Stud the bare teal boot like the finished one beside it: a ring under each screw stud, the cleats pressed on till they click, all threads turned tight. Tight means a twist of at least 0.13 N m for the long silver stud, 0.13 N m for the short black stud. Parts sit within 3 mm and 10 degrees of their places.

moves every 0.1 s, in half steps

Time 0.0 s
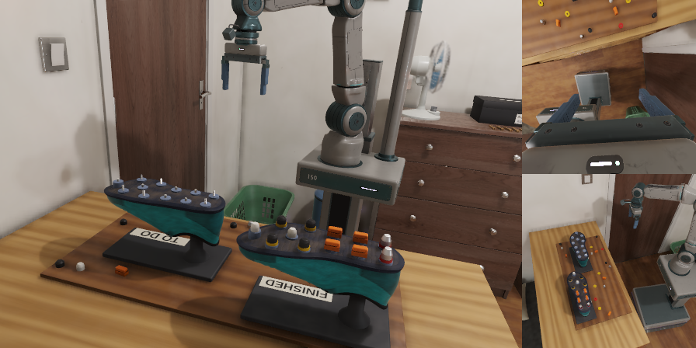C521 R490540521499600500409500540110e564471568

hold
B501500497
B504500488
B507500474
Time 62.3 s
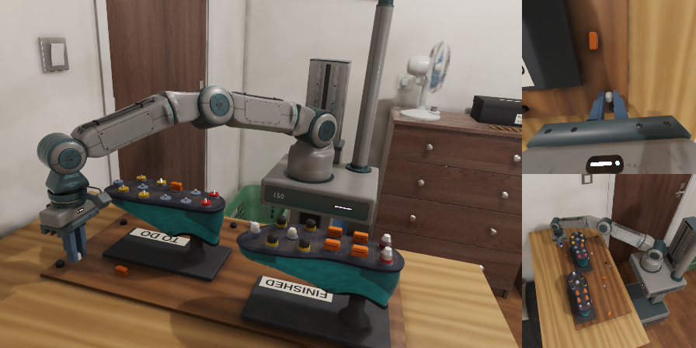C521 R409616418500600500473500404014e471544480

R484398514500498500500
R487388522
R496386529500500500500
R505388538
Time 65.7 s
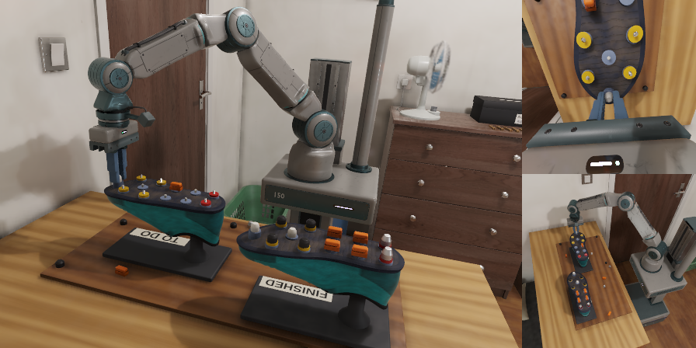C521 R423584447499600499473499404014e482499507

R502518500
R502510500
hold
hold
R502504500
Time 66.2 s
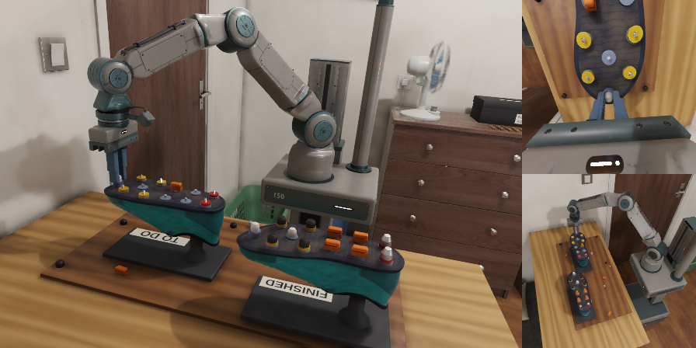C521 R423584447499600500473500404014e482499507

R502498500
hold
hold
R502498500500498500510
R502498500500498500508
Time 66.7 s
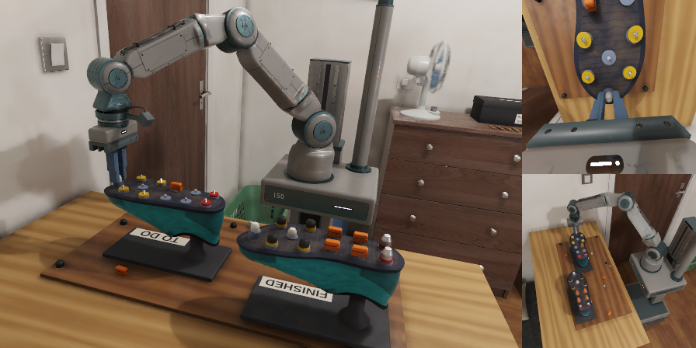C521 R423584447500600500473500404014e483499507

R500498500
hold
hold
hold
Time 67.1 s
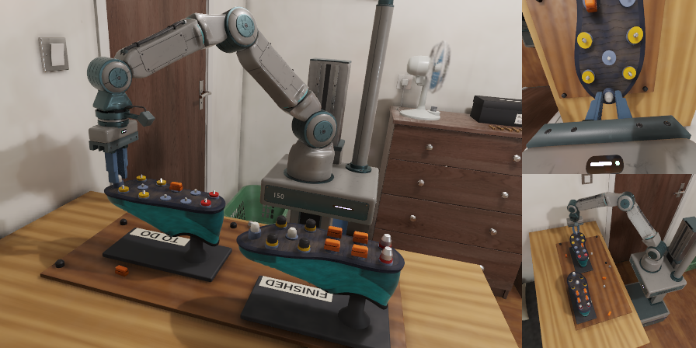C521 R423583447500600500474500403022e482499507

R502478504500512496500
R507456509497524494500
R517450524497534492500
R529460541497542490504
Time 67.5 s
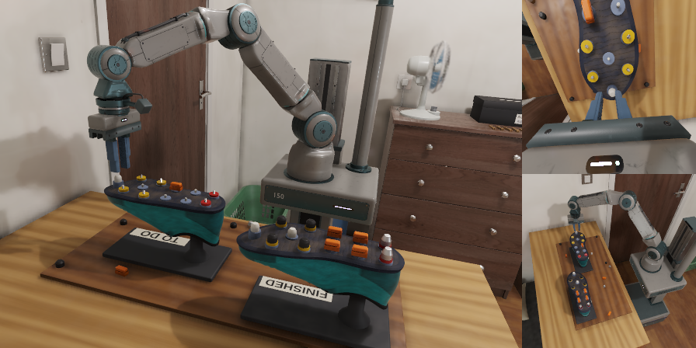C521 R425576449503600498459500409022e485496510

R537474554495548489500
R544486561493552489500
R550502560491554491500
R551518554491556491500
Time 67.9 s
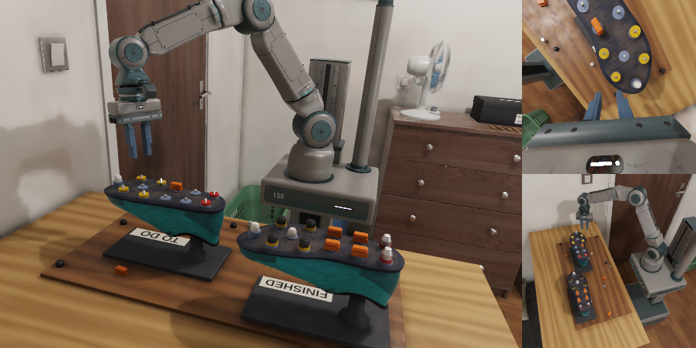C521 R434573462509599490428500431026e494486519

R552540542491558491500
R548558530489560493500
R544574515492558497500
R543586503492556497500
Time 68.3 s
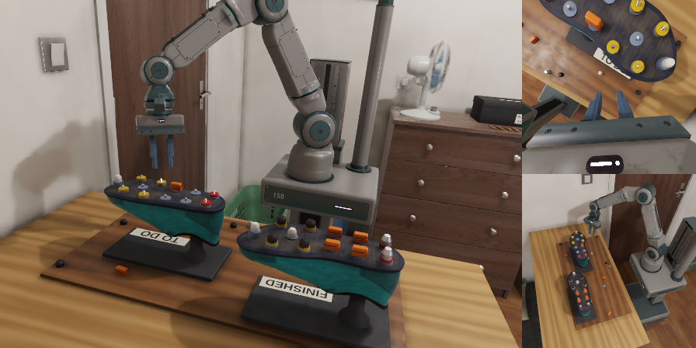C521 R444585469506598479405500469026e502481523

R537596489492554497500
R530600484494550499500
R527596476494544501500
R523590473496540500500
